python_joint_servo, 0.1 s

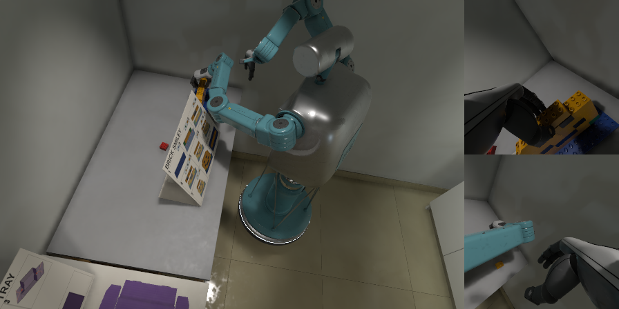R joints 143 -1 -99 104 108 -102 140, 385 6 359, 0 0 -100, 71 -70 0, 52, tips 15 13 125, 21 80 125, 4 80 125. L joints 79 1 -75 65 28 -91 91, 631 27 123, 3 -4 -100, -85 -53 0, 26, tips 16 -25 124, 21 -66 125, 5 -67 124. Torso joints 254. Base. Camera -101 910 1232, 26 -49 -83, -79 -61 11
right.servo_j([2.496, -0.025, -1.724, 1.808, 1.885, -1.784, 2.451])
right.gripper.move(0.052)
right.move_thumb(0.015, 0.013, 0.125)
right.move_index(0.021, 0.080, 0.125)
right.move_middle(0.004, 0.080, 0.125)
left.servo_j([1.379, 0.024, -1.308, 1.128, 0.484, -1.595, 1.586])
left.gripper.move(0.026)
left.move_thumb(0.016, -0.025, 0.124)
left.move_index(0.021, -0.066, 0.125)
left.move_middle(0.005, -0.067, 0.124)
torso.move(0.254)
base.move(0.000, 0.000, 0.000)

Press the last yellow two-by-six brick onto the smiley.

right.servo_j([2.496, -0.025, -1.724, 1.806, 1.885, -1.785, 2.449])
right.gripper.move(0.053)
right.move_index(0.021, 0.081, 0.125)
left.servo_j([1.379, 0.022, -1.307, 1.123, 0.486, -1.596, 1.583])
left.gripper.move(0.012)
left.move_thumb(0.018, -0.042, 0.120)
left.move_index(0.021, -0.055, 0.122)
left.move_middle(0.004, -0.063, 0.123)
